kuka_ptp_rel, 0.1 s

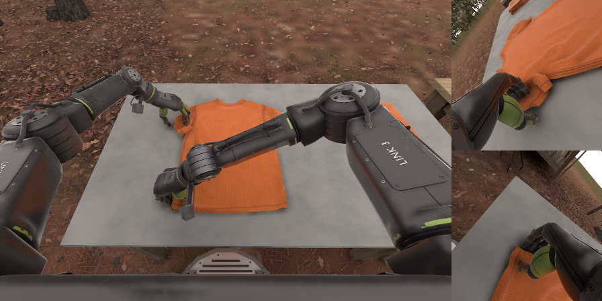R joints 82 4 -113 103 58 -35 31, 306 152 15, -1 -1 -100, 10 99 -1, 30, tips 15 24 124, 21 69 125, 4 70 125, -12 70 122, -28 72 110. L joints 73 26 -86 38 121 -62 -77, 618 192 16, 0 0 -100, -26 97 -1, 43, tips 15 -18 124, 21 -76 125, 4 -76 125, -12 -77 122, -27 -79 109. Torso joints 394. Base. Head 0 55. Camera 95 1 572, 57 0 -82, 0 -100 0

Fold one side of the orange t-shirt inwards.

R: GRIP(14.8)
R: SET_thumb({thumb_x 0.0, thumb_y 1.6, thumb_z -0.5})
L: GRIP(25.9)
L: SET_thumb({thumb_x 0.0, thumb_y -1.9, thumb_z -0.5})
L: SET_index({index_x 0.0, index_y 1.1, index_z 0.0})
